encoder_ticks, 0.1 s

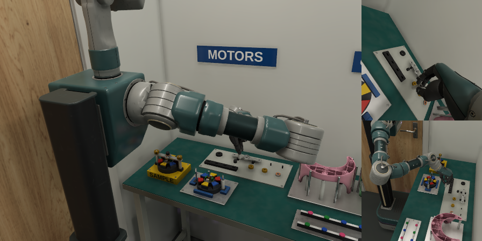R joints 44 70 -67 124 29 -57 46, 483 -236 126, 11 -18 -98, 96 29 5, 4, tips 16 39 124, 24 57 125, 6 58 125, -10 42 56, -22 42 51. Torso joints 770. Base. Camera -541 -541 737, 80 44 -41, 46 -89 -7
2546,2846,1285,3455,2375,1395,2568,4,16,39,124,24,57,125,6,58,125,-10,42,56,-22,42,51,770,0,0,2048

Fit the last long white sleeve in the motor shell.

2521,2809,1279,3534,2312,1301,2630,0,16,49,120,23,52,123,6,53,123,-11,44,55,-22,42,51,770,0,0,2048
